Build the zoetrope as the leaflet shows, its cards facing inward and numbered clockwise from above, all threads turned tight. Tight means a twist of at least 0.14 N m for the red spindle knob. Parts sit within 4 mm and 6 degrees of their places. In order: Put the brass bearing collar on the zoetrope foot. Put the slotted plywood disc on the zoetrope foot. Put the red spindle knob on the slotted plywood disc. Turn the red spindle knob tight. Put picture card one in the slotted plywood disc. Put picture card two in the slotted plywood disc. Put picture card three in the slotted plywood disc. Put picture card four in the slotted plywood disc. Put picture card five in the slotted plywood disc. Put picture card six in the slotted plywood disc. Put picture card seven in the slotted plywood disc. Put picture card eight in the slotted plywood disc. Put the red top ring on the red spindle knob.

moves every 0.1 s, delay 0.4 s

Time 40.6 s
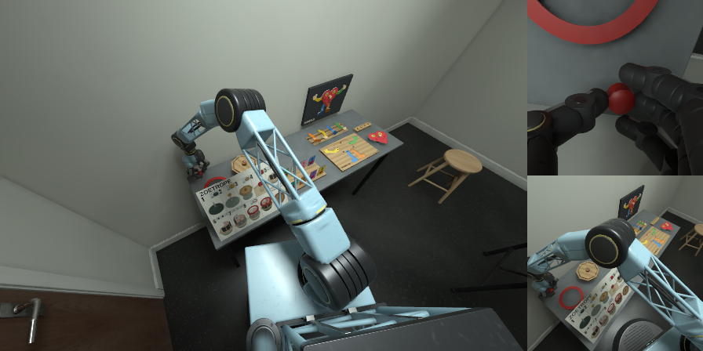C554 R402713411500600500423500437024t500481674i530513676m500529680r470513676e480576362

R536487509499478500500t500505498i500501500m500490497r500501500e537489510
R537486509500478499500t500509497i500498499m500489496r500498499e537489508
R537488509500477499500t500511496i500497499m500488496r500497499e535490506
R537488508500477500500t500513496i500496499r500496499
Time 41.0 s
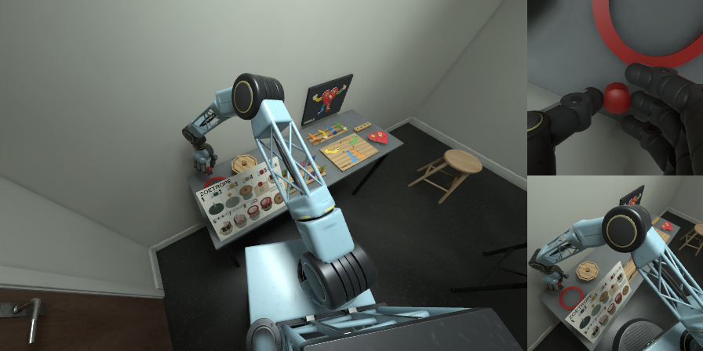C554 R416708414500600500448500415026t500476676i530518677m500525679r470518677e493569365

R537488508499478500500m500487496
R537488508499478499500
R536489509499477499500t500509497m500487496
R535489509500477500500t500507498i500501501m500488497r500501501
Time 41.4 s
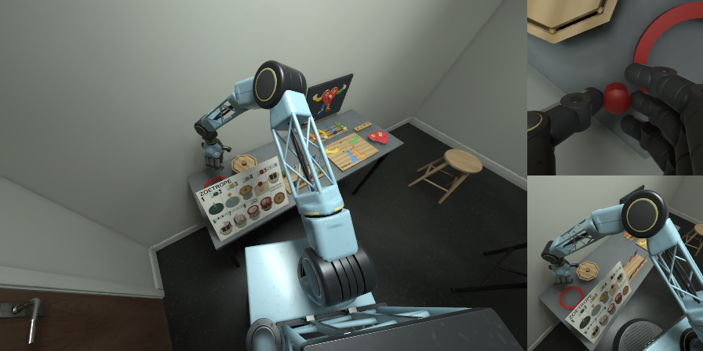C554 R429703418500600501474501403025t500477676i530517676m500525678r470517676e508564369

R535490508500477500500t500505499i500502501m500489497r500502501
R534492507500478500500t500504499
R533495508499479499500t500503499i500503500m500490497r500503500
R532497508499481499500t500502500i500503501m500491498r500503501
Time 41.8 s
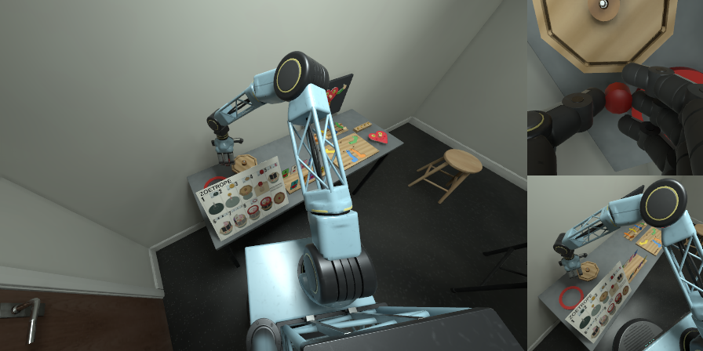C554 R446697422500600500511500401024t500478675i530515676m500526679r470515676e522560370

R527502506500486500500t500501499i500503501m500492498r500503501
R517509503500492500500t500503499i500501501m500491498r500501501
R508511501m500493498
Rt500505499m500492498
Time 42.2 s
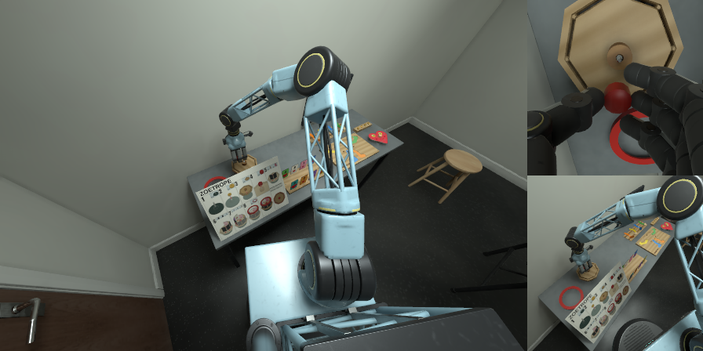C554 R460694425500600500541500409025t500477676i530517677m500526679r470517677e536558370

R501501500500500500500t500506498
hold
Rt500505499m500493498
R500502501t500504499
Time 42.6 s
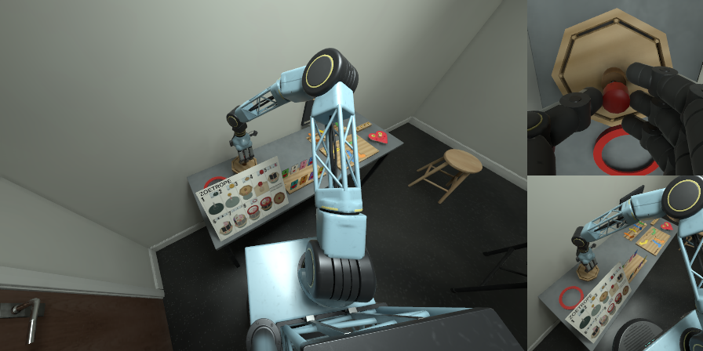C554 R467697426500600500551500414026t500476676i530519678m500524679r470519678e542559371

R499505502501500501500
R499507502501500502500
R499508501t500503499i500501500r500501500
R500508500m500494498
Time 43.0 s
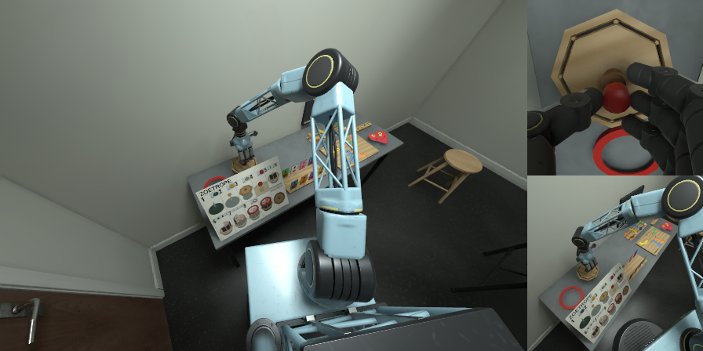C554 R467697426500600500551500414025t500476676i530519678m500525679r470519678e542560372

R500508500
R500506500t500504499m500493498
Rt500505498i500499499m500492497r500499499
Rt500507498m500492498
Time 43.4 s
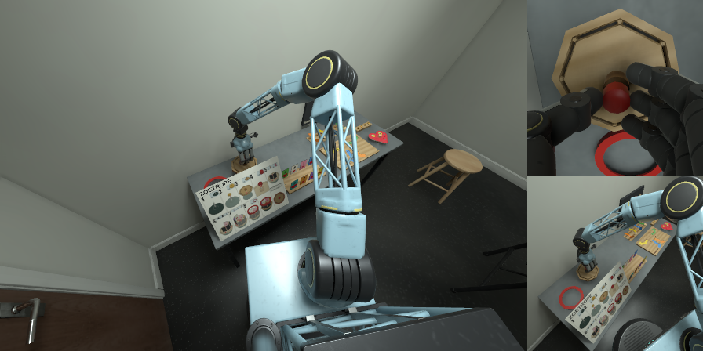C554 R466700427498600501551502414026t500476676i530519678m500525679r470519678e542561373

hold
Rt500509498i500498500m500491498r500498500
R501501500500506500500t500510497m500490497r500498500
R501501499500516500500i500498500
R500500499500529500500t500508498i500499500m500491498
R500500499500541500500t500506498i500501500m500492498r500501500
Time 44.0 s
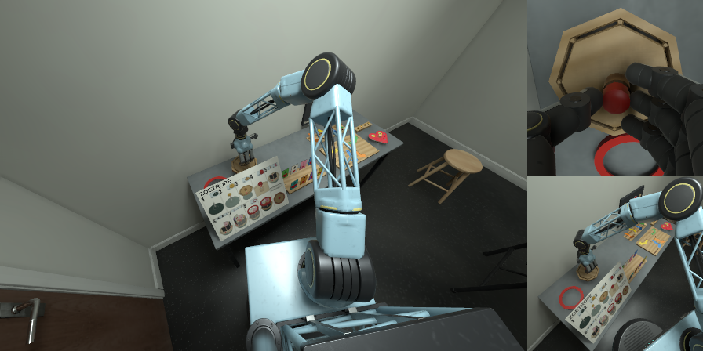C554 R466702427498600501551502414025t500476676i530519677m500524679r470519677e542562373

R500500499500547500500t500503498i500502500m500493498r500502500
R500500499500549500500t500502499i500503501m500494498r500503501
R500500500500549500500
R500500500501550500500t500506498i500501500m500493498r500500501
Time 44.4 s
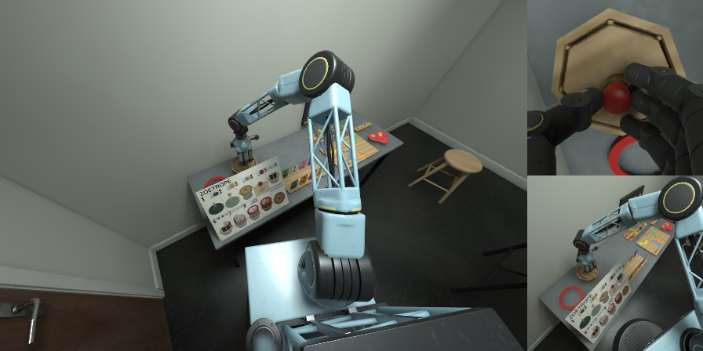C554 R466702427498600501538502407025t500476676i530517677m500524679r470517677e539560372

R500500500501550500500t500509497i500498499m500491497r500498499
R499499500500551500500t500511497i500496499m500490497r500496499
R499500501500551501500
R499499501501551501500m500489497
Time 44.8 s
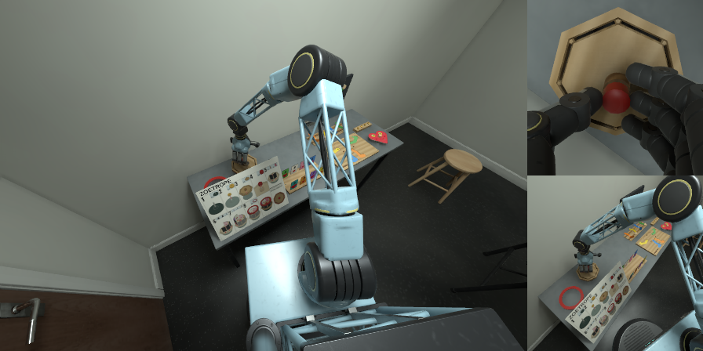C554 R466702427499600501464501407026t500475676i530519678m500524679r470519677e530555368

R499499501501552500500t500509497m500490498
R498499501500553500500t500506498i500502500m500491498r500502500
R498499501500554500500t500504499i500503501m500492498
R499499502500554501500t500503499i500504501m500494498r500504501
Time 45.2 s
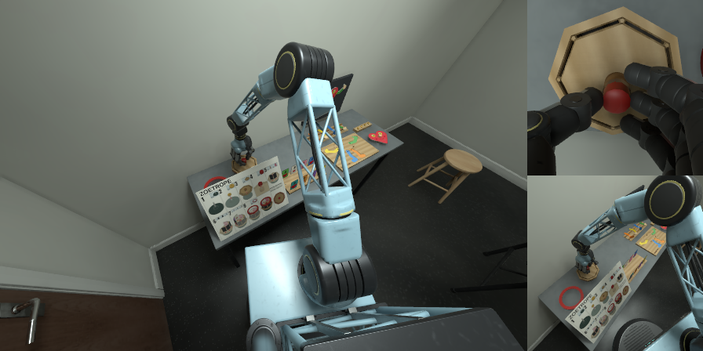C554 R466702426501600501411501455025t500477676i530517677m500524678r470516677e520552364

R499499502501555501500
R499499502501555500500t500506498i500501500m500493498r500501500
R499499501500556500500t500508498i500499500r500499500
R499500501500556501500t500510497i500498499m500492498r500498499
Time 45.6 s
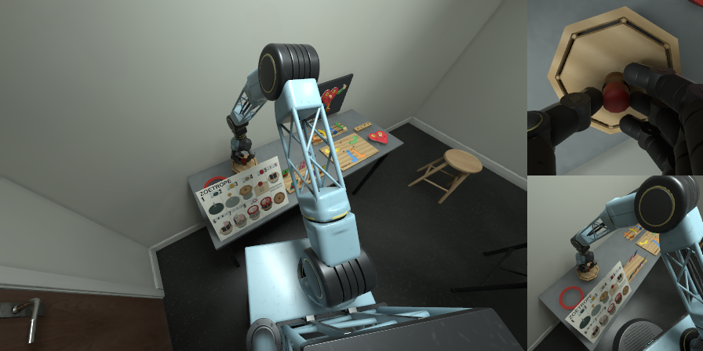C554 R466702426502600501404502529025t500476676i530517677m500524679r470517677e509550359

R499499501501556501500t500511496
R499499501501556500500m500493498
R499500502500556500500t500510497
R499499502500556501500t500510497
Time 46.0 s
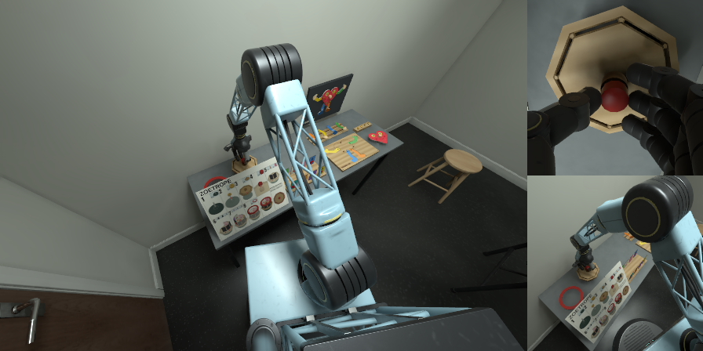C554 R466702427502600499453501588025t500474677i530519677m500523678r470519677e500550355

R499499502501555501500t500511497i500499500r500499500
R499499502501554501500
R499499502500553501500
R500499502500553501500t500509497
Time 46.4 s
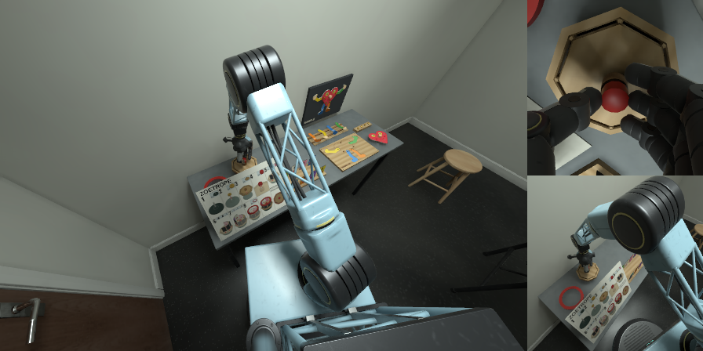C554 R466703427501600499522501598025t500475676i530518677m500523679r470518677e490551351

R500499502500552500500t500507498i500501501m500492498r500501501
R500499502501551500500t500505498i500502501m500493498r500502501
R500499502501551500500t500504499m500493498
R501499501500551501500t500502499i500502500m500494498r500502500
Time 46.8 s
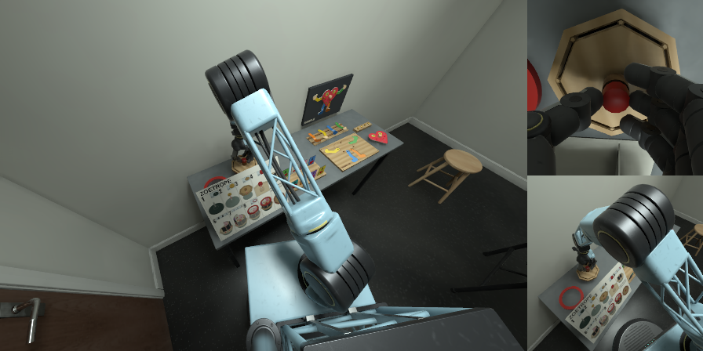C554 R466703427499600499585502553025t500476676i530517677m500524679r470517677e482552346

R501500500500550501500r500502500
R500500500500549501500i500502500m500494498
R499500499500545500500t500503499i500501500m500492498
R499500499500537500500t500506498i500499500m500490497r500499500
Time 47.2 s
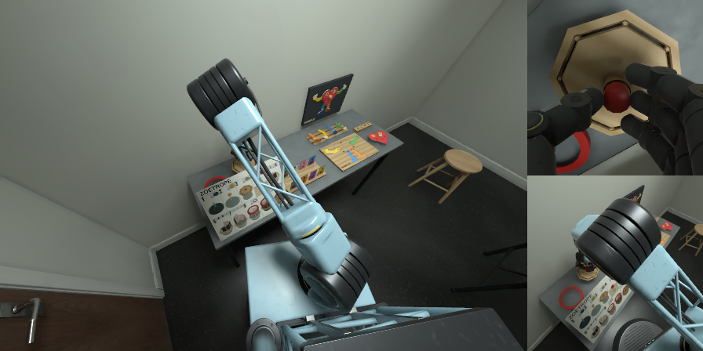C554 R466703427499600500598501481025t500476676i530518677m500525679r470518677e473555341

R499500499500526500500t500508497i500497499m500488496r500497499
R499500500500513500500t500508497
hold
Rt500506498m500489497
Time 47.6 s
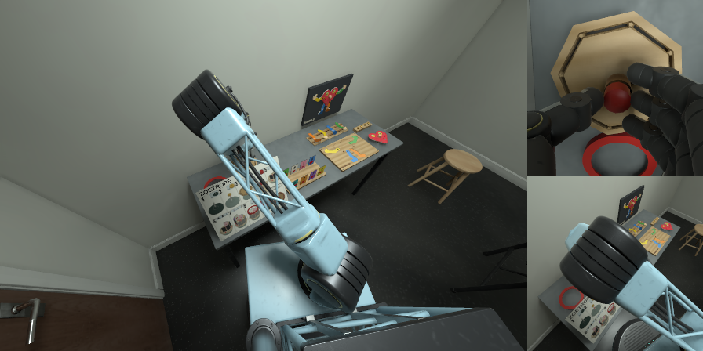C554 R467702427498600501556502417026t500476676i530520677m500526679r470520677e465559337

Rm500488496
R499500499500498500500t500503499m500493498
R499500499500497500500t500501500m500499500
R499500499500495500500t500499500i500501500m500501500r500501500
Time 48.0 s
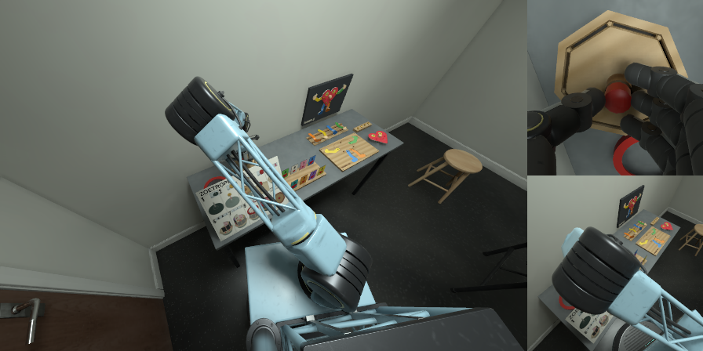C554 R467703427499600501534502406025t500478675i530518677m500526679r470517677e462561335

R498500499500493500500
R499500499500488500500t500499500i500502500m500501500r500502500
R499500499499480500500t500499500i500502500r500502500
R500500500499470500500t500495499i500505500m500504499r500505500
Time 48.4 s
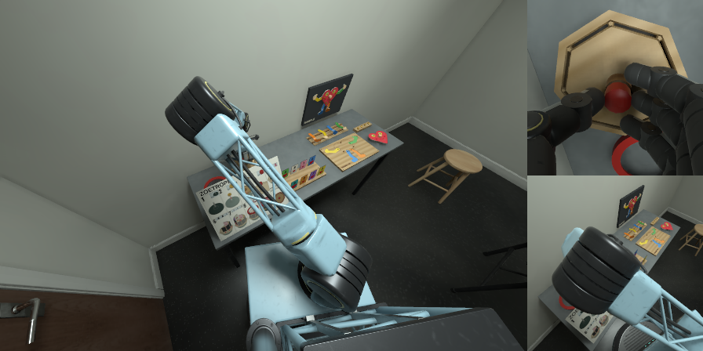C554 R467703427499600502536502407026t500477676i530517677m500527679r470517677e462561335

R500501500500460500500t500492500i500508501r500509501
R500501500500453500500t500493500i500508501m500503499
R499500499500450500500i500506501m500500499r500506501
R499500499500450500500m500498500e519491510
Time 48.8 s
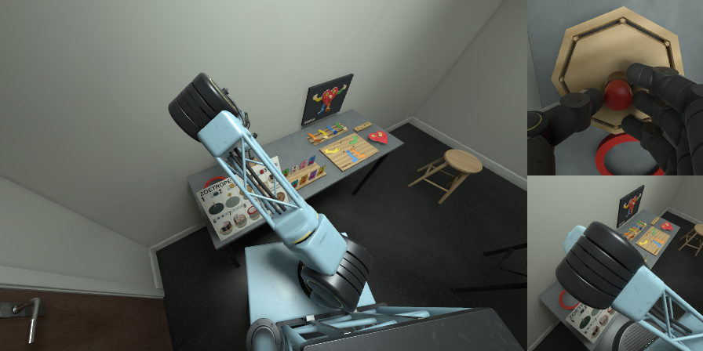C554 R466702427498600501555501417029t500476676i530519677m500528679r470519677e464560336

R499500498500449500500i500502501m500498500r500502501
R499500498500448500500
R500500499500447500500
R501500499500447500500
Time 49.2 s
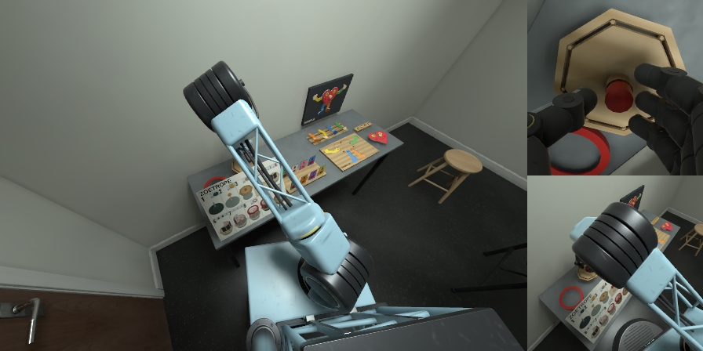C554 R466703427498600500592502461039t500469675i530527677m500531678r470527677e472556341

R500500498500447500500
R500500498500446500500
R501500498500445500500
R501501498500445500500
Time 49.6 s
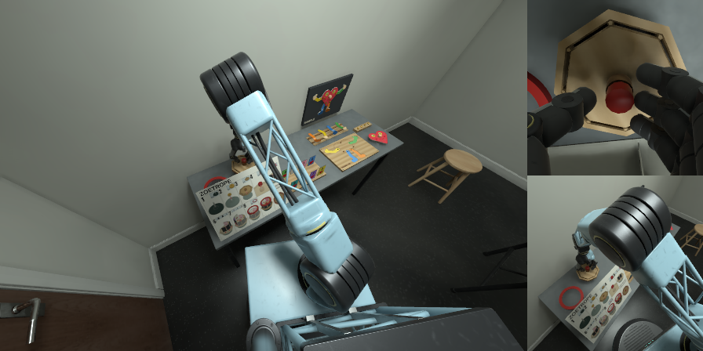C554 R465703426499600498590502543038t500469676i530529678m500530678r470529678e480553345

R502501498500445499500m500498500
R502501498500445499500
R501500498499445500500
R502500499499445500500m500498499
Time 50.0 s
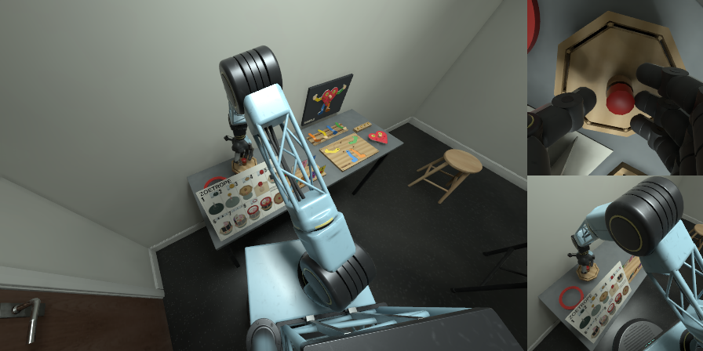C554 R465703425500600498534502594038t500469676i530529678m500530678r470529678e490550350

R502500500500445500500m500497499
R502501499500445500500
R502501500500445500500
R502501500500445500500m500499500
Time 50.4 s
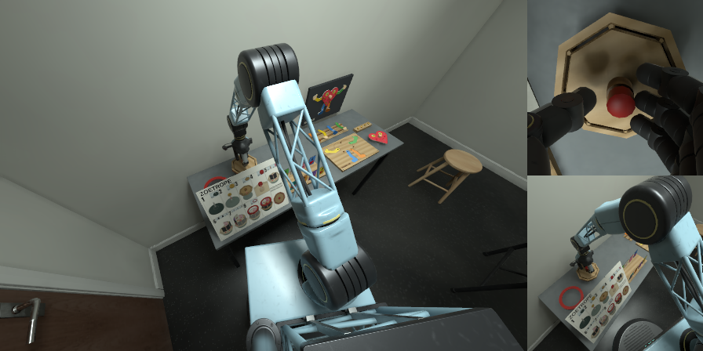C554 R466703424501600498456502590038t500469676i530529678m500530679r470529678e499549354

R502500501500446500500m500501500
R502500501500447500500m500501500
R501501501500447499500
R501501501500448499500
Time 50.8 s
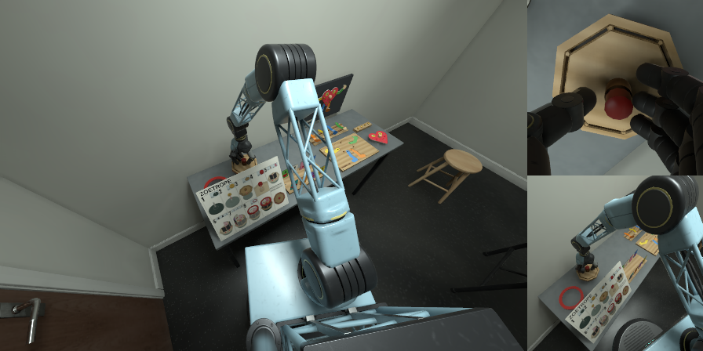C554 R467703425502600500409502541037t500469676i530529678m500528678r470529678e509550359

R500501501500448500500
R501500501499449500500
R500501501499450500500
R499501501500450500500
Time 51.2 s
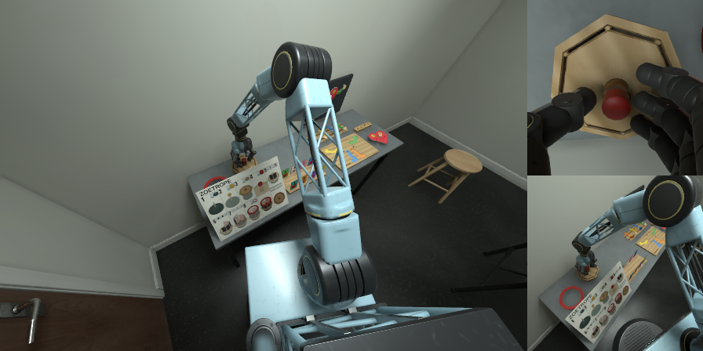C554 R467704425501600501410502456037t500469676i530529678m500529678r470529678e519552363

R499501501500450500500
R500501500500451500500
R499500501500453500500
R499501500500460500500
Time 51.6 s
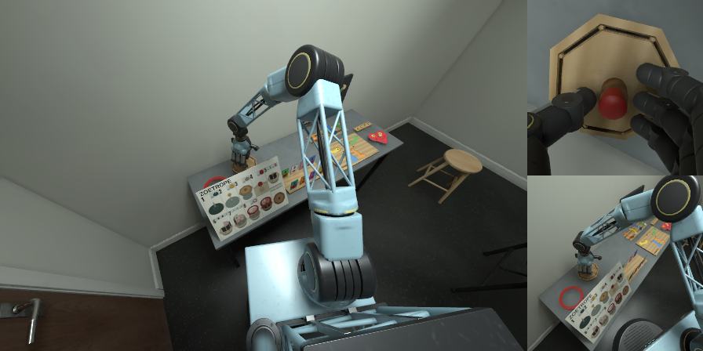C554 R467704426500600501463501407037t500469676i530529678m500529678r470529678e530555368

R499500500500468501500
R499501499500482501500
R500500499500493500500
hold
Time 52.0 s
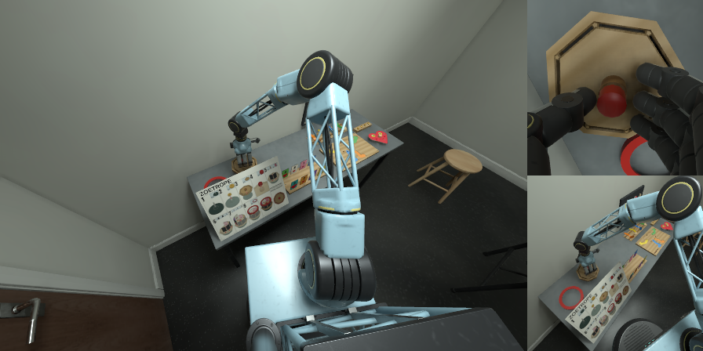C554 R467704426499600501531502405037t500469676i530529678m500529678r470529678e539561372

hold
R500500501500502500500t500501500i500498500m500499500r500498500
Rt500504500i500494500m500495500r500494500
R500500500500502500500
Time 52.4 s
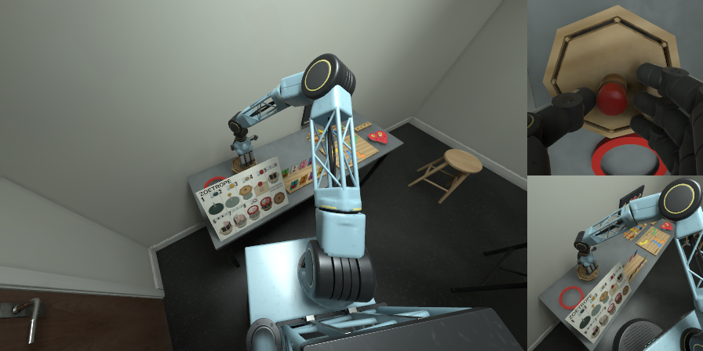C554 R466704426498600501552502414037t500469676i530529678m500529678r470529678e542563374

R500500499500503500500t500504500i500494500m500495500r500494500
R500499499500504500500t500499500i500495500m500495500r500495500
R500500499500506500500t500502500i500498500m500499500r500498500
R500500500500514500500t500511497i500495498m500496499r500495498
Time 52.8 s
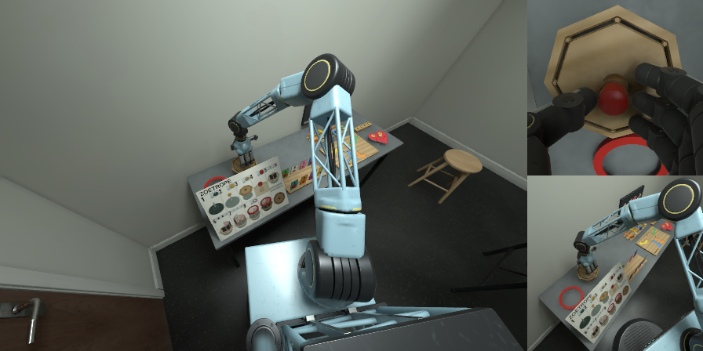C554 R466704426498600501550502414033t500470675i530526678m500527678r470526678e542563374

R500500500500524500500t500523492i500490496m500491497r500490496
R499499500500535500500t500530487i500486494m500486495r500486494
R499499499500544500500t500526488i500490496r500490496
R499499498500548500500t500525489i500493498m500484495r500493498
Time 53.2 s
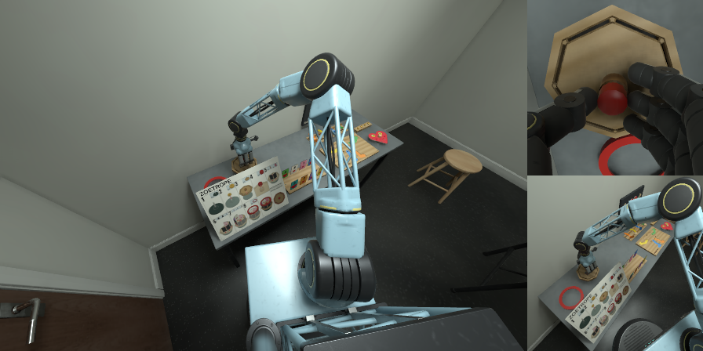C554 R466704426498600501543502410028t500471676i530521678m500522678r470521678e541563374

R499499498500550500500t500521491i500498500r500498500
R499499499500551500500t500518493i500500501m500483495r500500501
R498499499501551500500t500516494i500502501m500484495r500502501
R497498499501551500500t500513496i500503502m500486496r500503502
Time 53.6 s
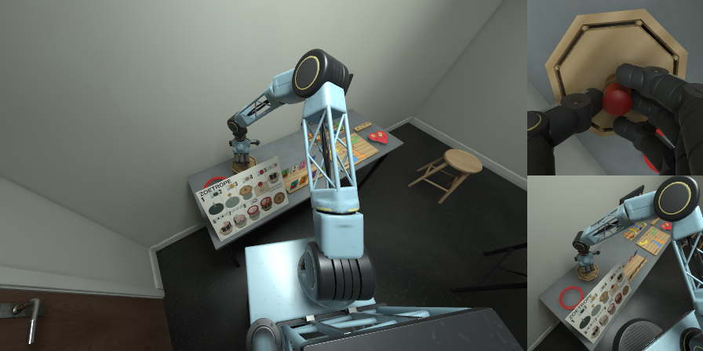C554 R466704426499600502492502400022t500478674i530508673m500524678r470508673e535559371

R497498499501552500500t500512496i500504502m500488497r500504502
R497498500500553500500t500511497i500504502m500489497r500504502
R497498501500554500500t500510497i500504501m500492498r500504501
R497498501501554500500t500508497i500504501r500504501
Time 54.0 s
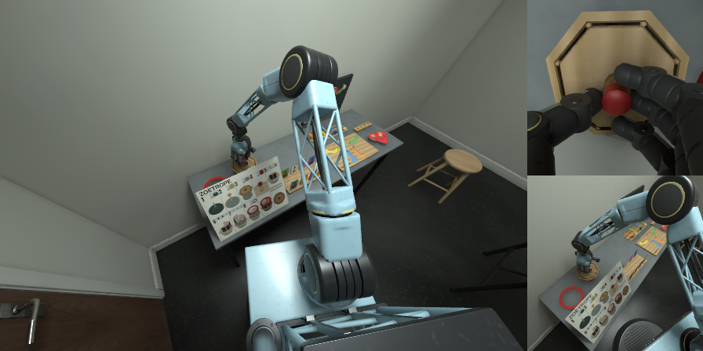C554 R466704427501600501428501430023t500477675i530508674m500523678r470508674e525555367

R497498501501554500500t500507497m500494498
R498498501501555500500t500507498i500503501r500503501
R499498502500556500500t500510497i500501500r500501500
R499498501500556500500t500513496i500499500m500493498r500499500
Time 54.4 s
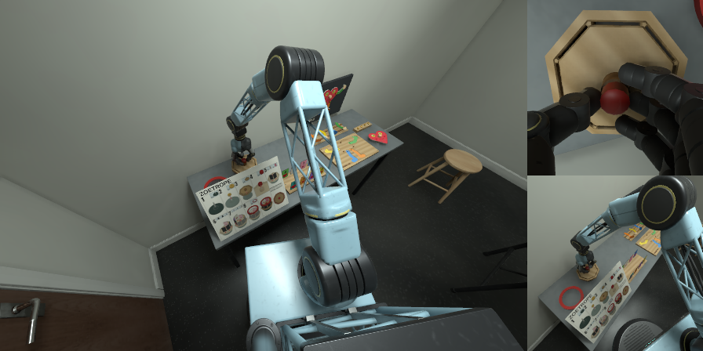C554 R466704427502600500401502489023t500475676i530512676m500522678r470512676e515553363

R499499501501556500500t500515495i500497499r500498499
R498498502501556500500t500515495m500492498r500497499
R499498502501556501500
R499498502501556501500t500513495m500493498r500499500
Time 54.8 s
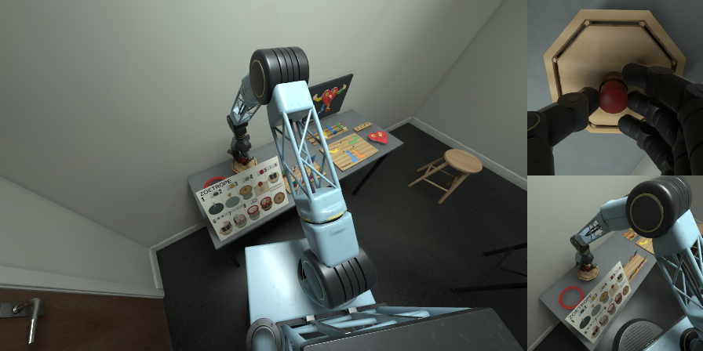C554 R466704427502600498429503570024t500474676i530515676m500521678r470515676e505552359

R499498502501557500500t500512496i500500501
R500499502500557500500t500511496i500501501m500494498r500501501
R501498501500556500500t500510497
R502498502501556500500t500509497i500502500m500495498r500502501
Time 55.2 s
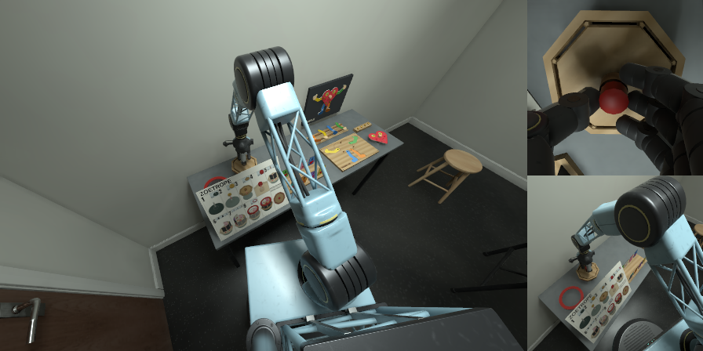C554 R467704427501600497500503600023t500474676i530512676m500521678r470512676e497552355

R502498501501555500500t500509497
R503498501501554500500t500508498m500496499r500502501
R503498501500554500500
R502498500500554500500t500510497
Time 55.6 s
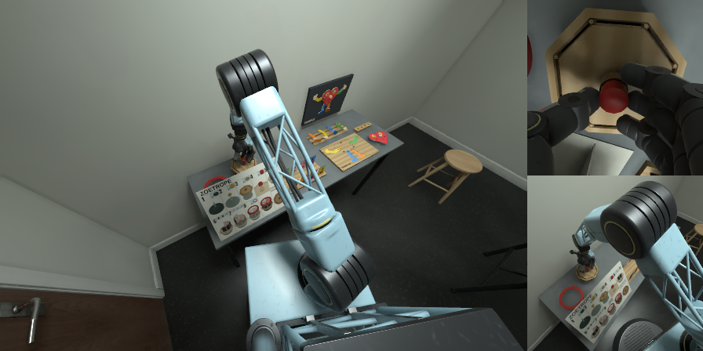C554 R467704426499600497572503570024t500474676i530513676m500521678r470513676e488552350

R502498500501553500500
R502498501501552500500t500509497m500497499
R502498500500550500500i500501501
R502498500500549500500t500508497m500497499r500501500
